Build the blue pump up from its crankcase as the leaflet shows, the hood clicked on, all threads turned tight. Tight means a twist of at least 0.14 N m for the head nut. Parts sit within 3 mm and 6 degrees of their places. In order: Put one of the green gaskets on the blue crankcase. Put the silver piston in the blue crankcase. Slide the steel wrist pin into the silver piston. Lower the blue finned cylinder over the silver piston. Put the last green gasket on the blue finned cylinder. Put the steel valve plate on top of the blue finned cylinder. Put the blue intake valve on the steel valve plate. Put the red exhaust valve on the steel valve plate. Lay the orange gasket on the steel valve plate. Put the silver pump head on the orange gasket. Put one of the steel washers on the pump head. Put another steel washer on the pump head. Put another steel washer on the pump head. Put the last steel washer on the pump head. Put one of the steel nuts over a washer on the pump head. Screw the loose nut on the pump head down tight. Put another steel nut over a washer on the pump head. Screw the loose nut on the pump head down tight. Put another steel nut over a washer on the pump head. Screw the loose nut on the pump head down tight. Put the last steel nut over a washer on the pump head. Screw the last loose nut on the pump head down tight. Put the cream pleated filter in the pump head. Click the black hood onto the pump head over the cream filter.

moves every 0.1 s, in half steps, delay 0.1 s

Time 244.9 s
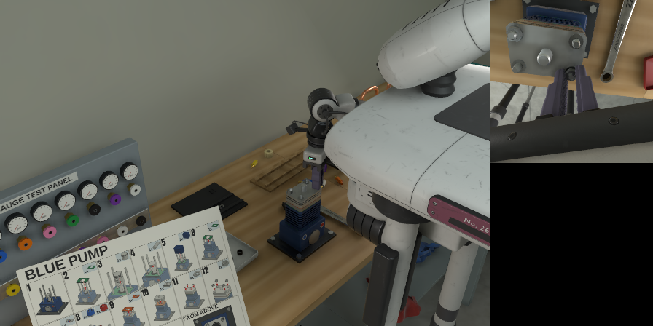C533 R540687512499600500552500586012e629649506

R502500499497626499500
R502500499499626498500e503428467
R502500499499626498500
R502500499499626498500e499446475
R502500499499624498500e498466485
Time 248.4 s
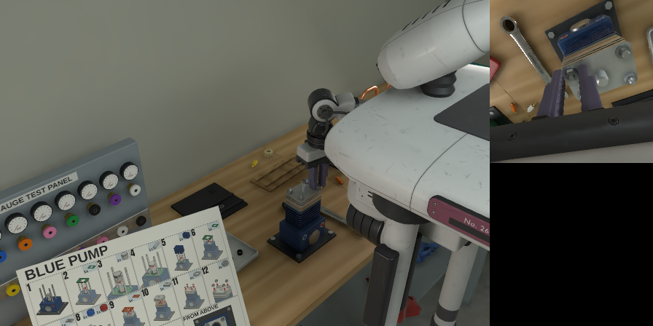C533 R540687511499600500420499439018e630645504

R500500500500374500500e503500501
R500500500501374502500e501508502
R500500500501374502500e501496497
R500500500501374502500e498502501
R500500500503376501500e500500500
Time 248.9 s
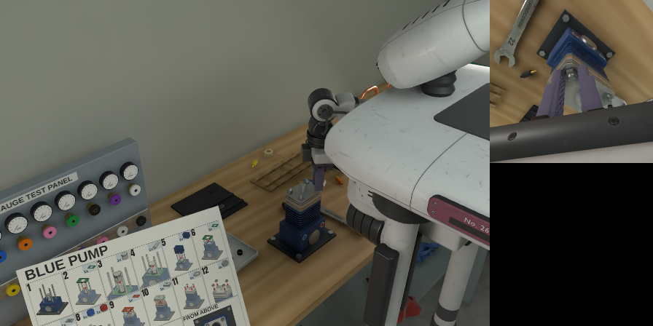C533 R540687512499600499518499402018e630645504

R500500500501376502500e500502500
R500500500501374502500e498504501
R500500500500374500500e500496500
R500500500503374501500e495504503
R500500500501374502500e497498499
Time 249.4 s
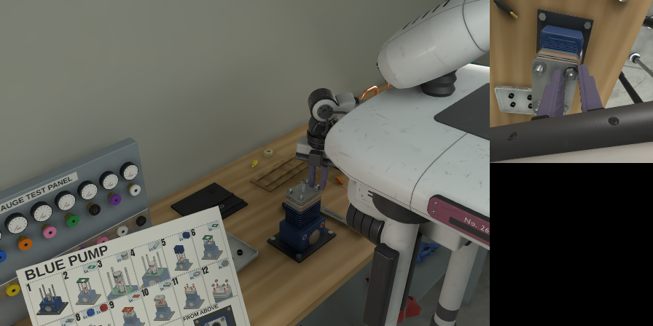C533 R540687512499600499595500470018e630645504

R500500500501374502500e501490494
R501500502500376500500e498498501
R500500500502376499500
R500500500501382502491
R500500500501422502500
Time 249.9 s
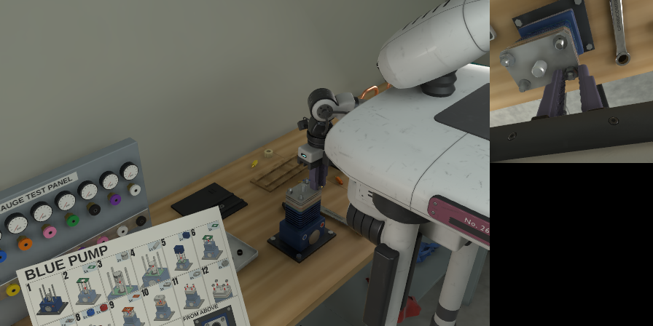C533 R540687512500600499571501570018e629647505

R500500500500468500500
hold
hold
hold
R500500500500548500497e506468487
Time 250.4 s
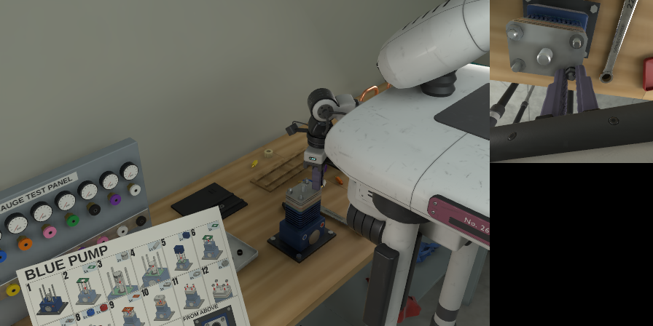C533 R540687512500600499543501590012e628652507

R500500500500598500497
R500500500499624498497
R500500500499626498505
R500500500499624498500e508434471
R502500499500626500500
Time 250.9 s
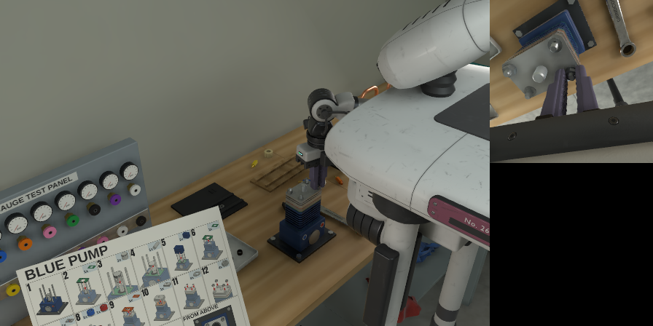C533 R540687512500600499593500537012e630641503

R502500499499626498500
R502500499497626499500e499460479
R502500499497624499500e499486491
R503500501499624498500e500494496
R502500499499626498500e500500500
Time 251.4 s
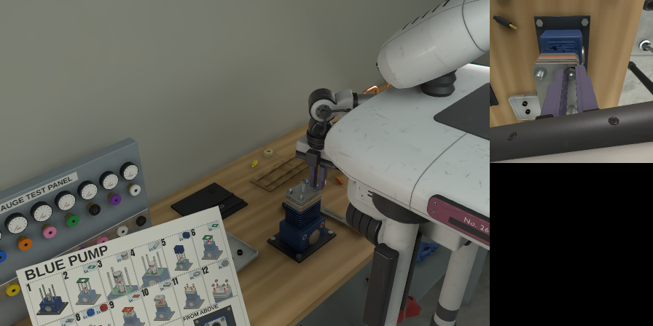C533 R540687512499600499576500435012e630629497

R502500499499626498500e500498500
R502500499499626498500e500498500
R502500499499626498500e501504502
R502500499499626498500e500506504
R502500499497624499500e502500499
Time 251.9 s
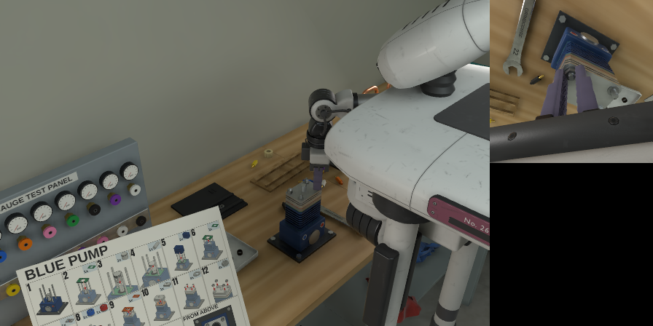C533 R540687512499600500477500403012e630629497

R502500499497624499500e500500500
R502500499497626499500e499498498
R502500499499626498500e500498500
R502500499499626498500e499504503
R502500499497624499500e499498498
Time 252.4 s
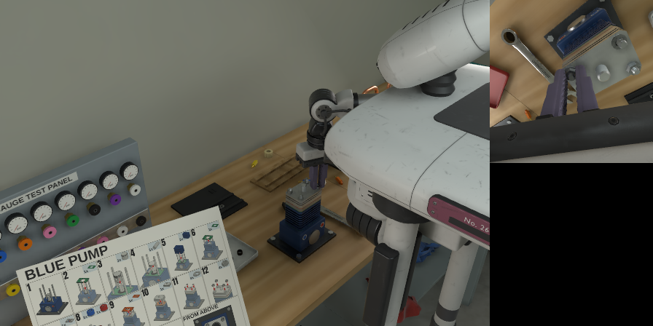C533 R540687512499600500403499476012e630629496

R502500499497624499500e499496498
R502500499497626499500e497502502
R502500499498618497510e498496501
R502500499499578498506
R502500499499532498500
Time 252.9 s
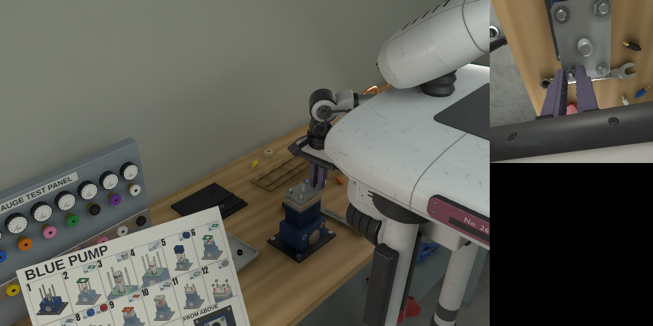C533 R540687512499600500432500573012e630628496

hold
R500500500
hold
R500500500500492500500
R500500500500452500500
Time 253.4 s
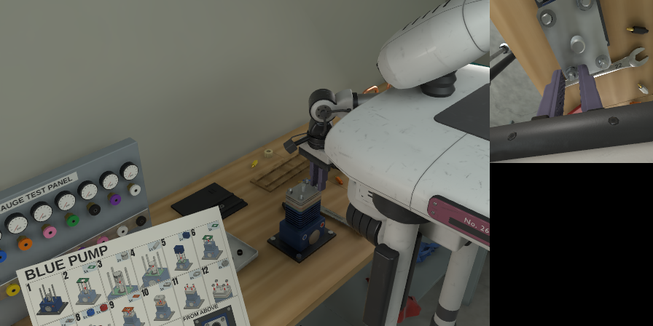C533 R540688512500600499443500582018e630627496

R500500500501406502500
R498500501501380502500e502570534
R500500500501376502500
R499500498500374500500
R500502500502374499500e495540519
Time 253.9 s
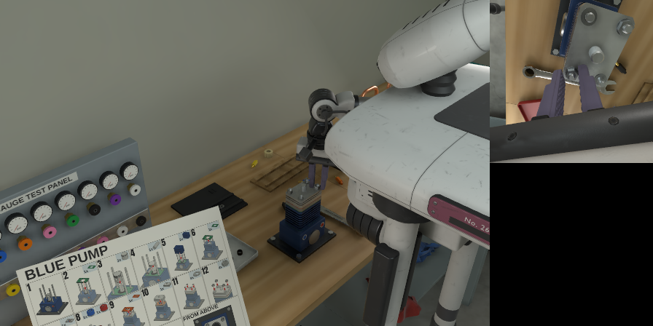C533 R540687512499600499402499522018e631639501

R498500501503374501500e496526512
R500500500501376502500e500502500
R500500500501376502500e500502500
R500500500501374502500e501496497
R500500500501374502500e499498498
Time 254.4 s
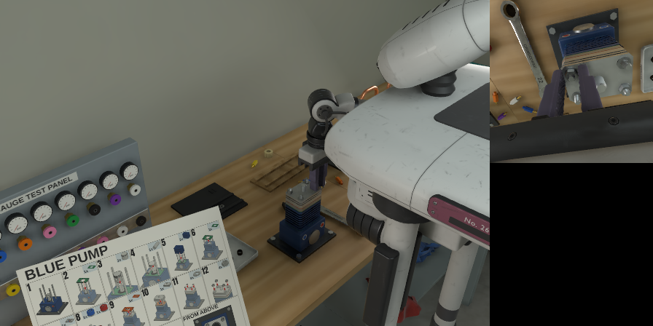C533 R540688512500600499435499424018e630645504

R500500500502374499500e499500503
R500500500503374501500e500500500
R500500500501374502500e501510502
R501500502500376500500e502498499
R500500500500376500500e498498501
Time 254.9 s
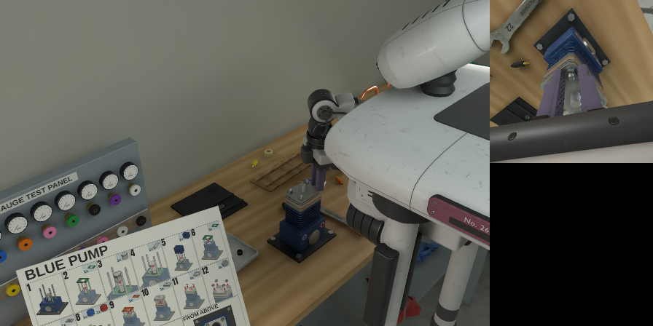C533 R540688512499600500538500408018e630645504

R500500500501374502500e499498498
R500500500501374502500e503502498
R500500500501374502500e497504502
R500500500500374500500e498496501
R500500500500374500500e499502503
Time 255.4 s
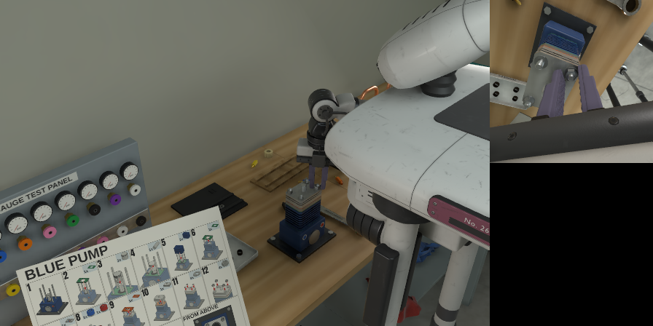C533 R540688512499600499600501491018e630645504

R500500500503376501500e500500500
R500500500501376502500e495518508
R500500500501382502491
R500500500500422500500
hold
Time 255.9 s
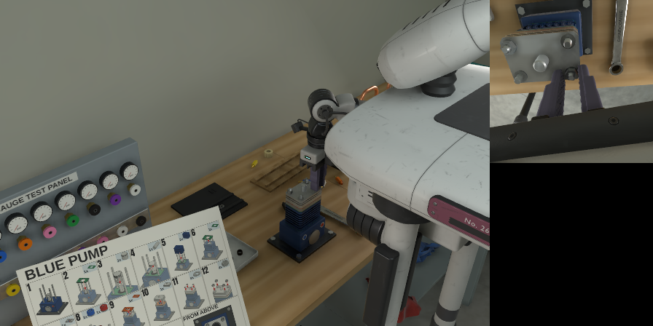C533 R540688512499600499555501583018e629649506

hold
R500500500500500500500
R500500500500500500497
R500500500500500500497
R500500500500500500497
R500500500500500500497
R500500500500500500505
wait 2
R500500500500548500500
R500500500500596500500e510448478
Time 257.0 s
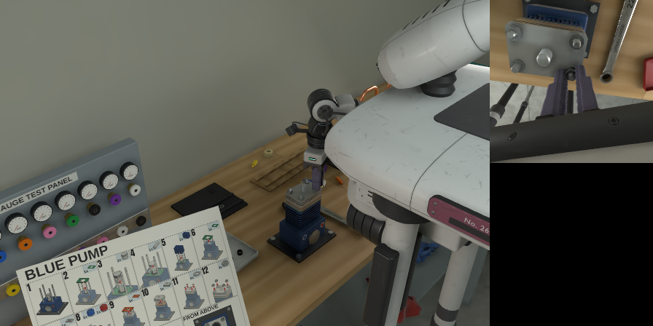C533 R540688512500600499543501590012e629651507

R500500500499624498500
R500500500499626498500
R502500499499626498500e505434471
R502500499499624498500
R502500499499624498500
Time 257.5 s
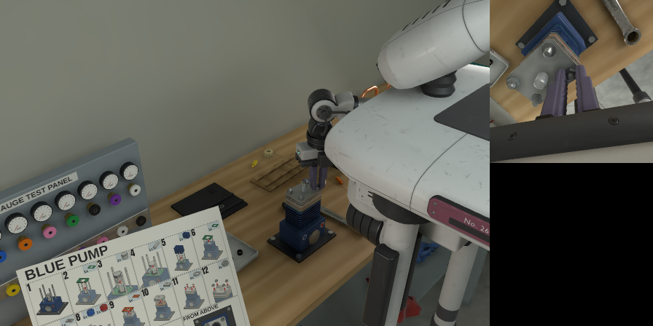C533 R540688512500600499599500516012e630637501

R502500499499626498500e498464482
R502500499499626498500e498492497
R502500499497626499500e501498497
R502500499497624499500e502500499
R502500499499626498500e501504502
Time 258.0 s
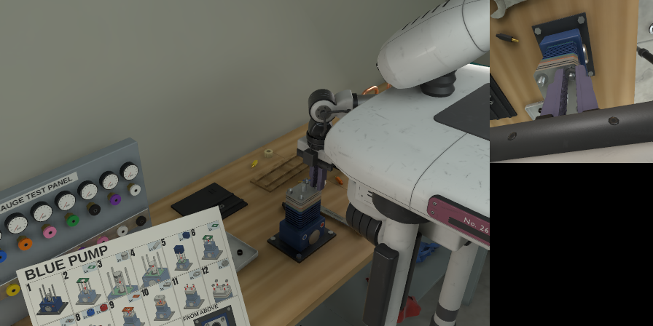C533 R540688512499600499560500420012e630629497

R502500499499626498500e500502500
R502500499499626498500e503502501
R502500499499624498500e500506504
R502500499497624499500e499496498
R502500499497626499500e502500499
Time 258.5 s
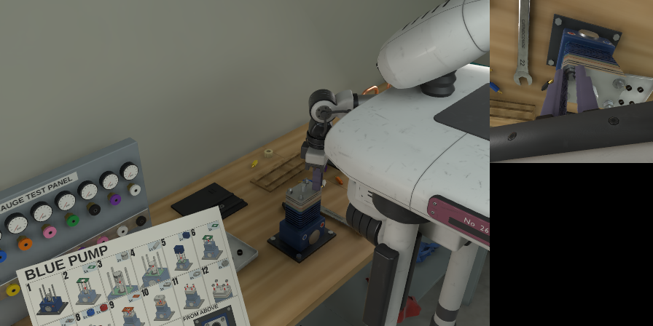C533 R540688512499600500457500410012e630629497

R502500499497626499500e499506503
R502500499498624497500e500502504
R502500499496624498500e499502503
R502500499499626498500e497496499
R502500499499626498500e501494497
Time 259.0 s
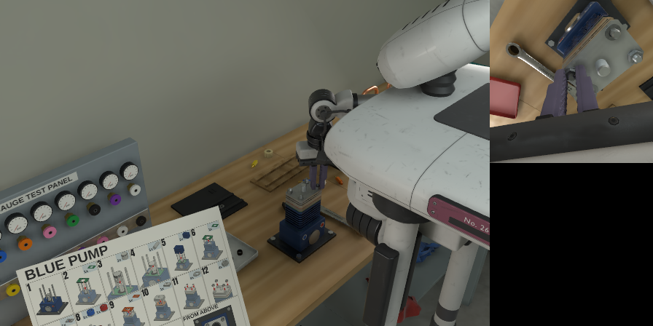C533 R540688512499600499400499496012e630629497

R502500499499626498500e500500500
R502500499497618499510e499490494
R502500499497578499506
R502500499499534498500
hold
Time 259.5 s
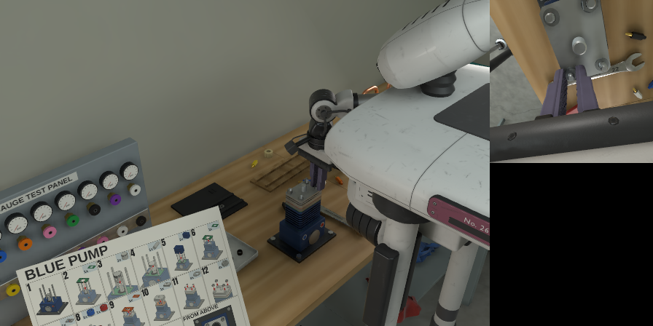C533 R540688512499600499440500580013e630627495

hold
hold
R500500500500492500500
R500500500500454500500
R498500501501410502500
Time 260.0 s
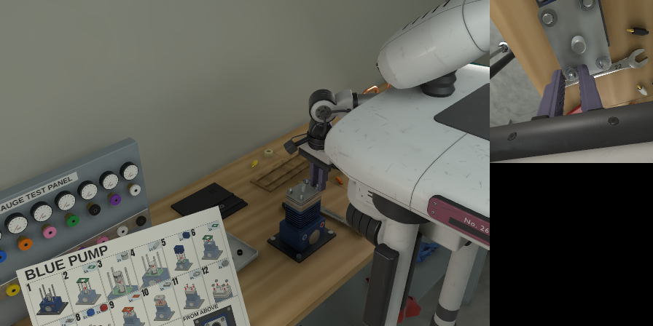C533 R541688512500600499440500580018e630626495

R498500501501386502500e504570533
R500500500501380502500
R500500500500380500500
R500500500502380499500
R498502501503380501500e497530514
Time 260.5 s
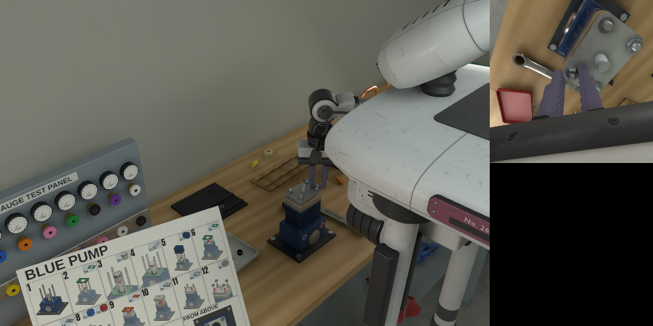C533 R540688512500600499400500494018e630641502

R500502500501380502500e498512504
R500500500501380502500e501496497
R500500500500388500491
R500500500500426500500
R500500500500468500500
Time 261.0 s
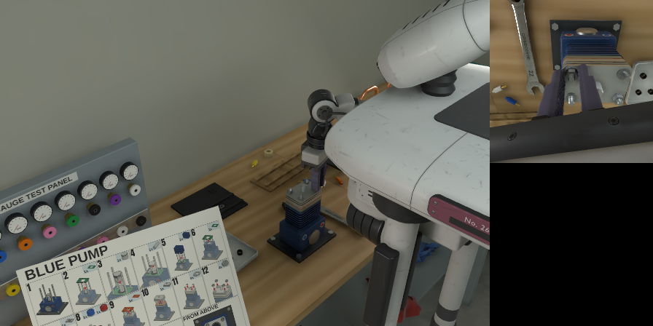C533 R540688512500600499452499412018e630646504

hold
hold
hold
R500500500500510500496
R500500500500550500500
R500500500500594500500
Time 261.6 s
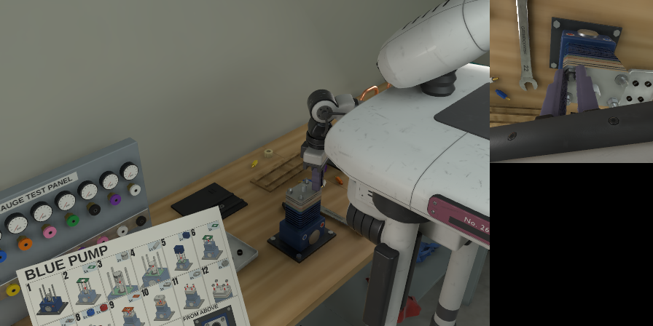C533 R540688512500600499454499411013e629647505

R500500500499622498500
R502500499499622498500
R500500500500604500500
R501500502500580500500
R501500502500568500500
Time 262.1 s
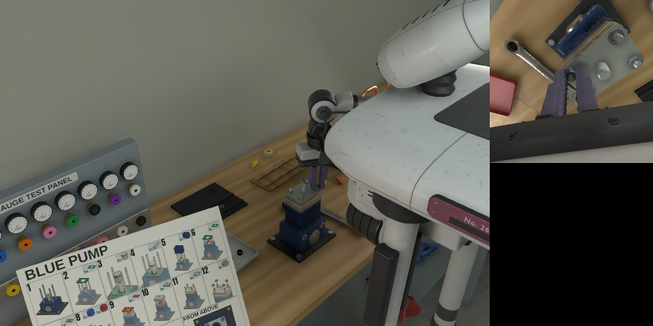C533 R540688512499600500401499485013e630634499

R503500501499562498500
R502500499499542498500
hold
hold
hold
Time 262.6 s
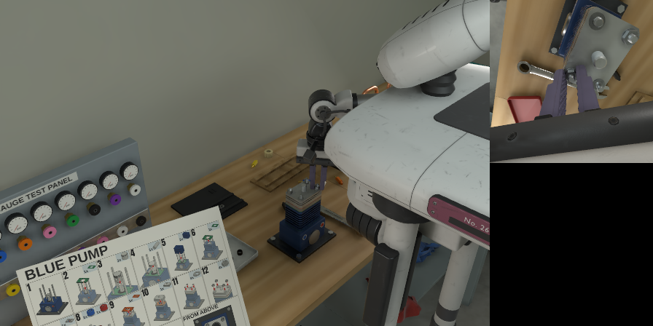C533 R540688511500600499402500519014e630627496

R503500501500502500510
R503500501500502500505
hold
hold
hold
hold
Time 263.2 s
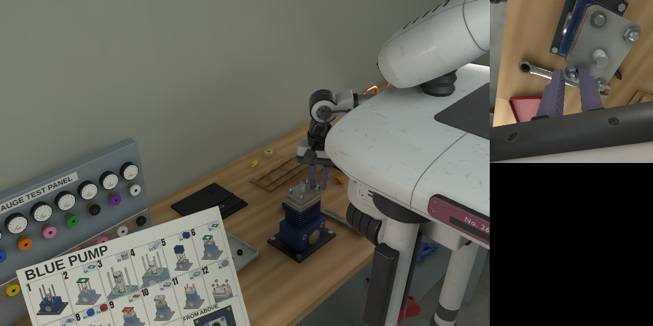C533 R541688512499600499402500520019e630627496

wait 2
R498486501
R498470501502498499500e497508507
R493446504504490500500e494518518
R485434509506480499500e484506524
R460434522511470498500e460482539
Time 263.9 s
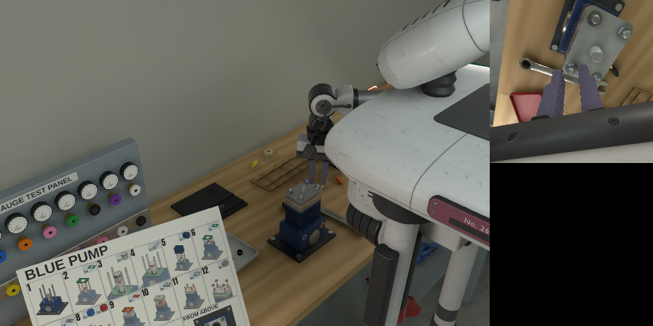C533 R540682512500600500402500518019e630629497

R433450532513460499500
R410486541516456499500
R404524546517456501500
R405550544515456502500
R409560542515454505500
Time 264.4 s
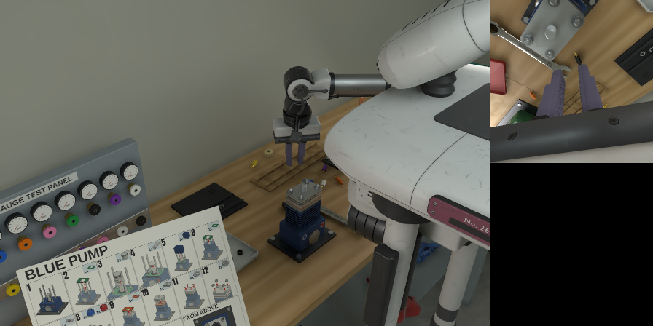C533 R523674520499599512401500485019e614625511

R410566541516454507500
R411570539517456508500
R413570538515456509500
R413572537514454510500
R413572537514454510500
